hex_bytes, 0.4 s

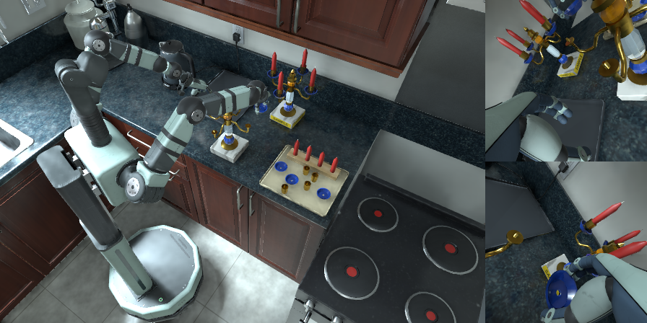R 59 983 1066, -1 100 0, 35 1 94, 45, tips 12 10 105, 20 68 105, 5 68 105, -9 35 50. L -200 1024 1171, 0 100 1, -93 0 -36, 45, tips 13 -11 104, 20 -68 105, 5 -68 105, -8 -34 56. Base. Camera 1212, -1 78 62, 100 1 0

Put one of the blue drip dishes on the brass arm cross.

B3C8ED6D58097F65059FC8008008008008008008008008008008008008017FE80280080080071C800800800800800800800800800800800800800800800
